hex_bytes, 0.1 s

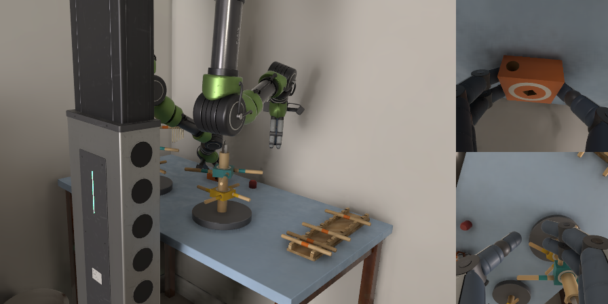R 170 330 1371, -1 100 1, -10 1 -100, 24, tips 0 -21 145, 12 20 147, -12 20 147. L -28 559 1712, 31 85 43, -81 0 58, 53, tips 0 34 144, 12 -37 146, -12 -37 146. Base. Camera 582, 1 26 97, 100 -4 0

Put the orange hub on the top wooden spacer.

7FD8067F8800800800CF28008008008008008008008008007A07DC73E8047F180DB1A800800800800800800800800800800800800
